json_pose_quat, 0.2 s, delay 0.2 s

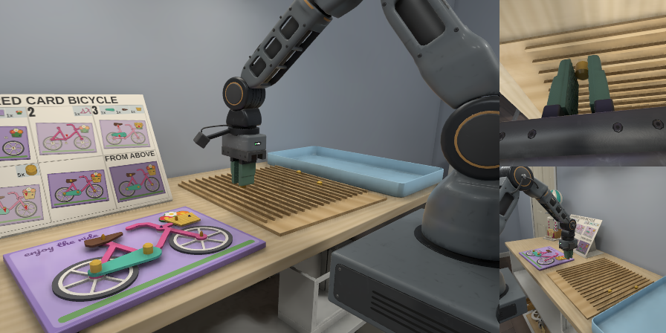R 493 96 89, 0 0 -100, 100 -3 0, 15. Base. Camera -81 584 291, 73 -65 -23, -66 -75 2
{"arm": {"position": [0.493, 0.096, 0.089], "rotation": [0.001, -0.717, -0.697, 0.000], "gripper": 0.015}, "base": [0.000, 0.000, 0.000]}

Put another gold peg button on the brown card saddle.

{"arm": {"position": [0.497, 0.201, 0.088], "rotation": [0.004, -0.706, -0.708, -0.001], "gripper": 0.000}}
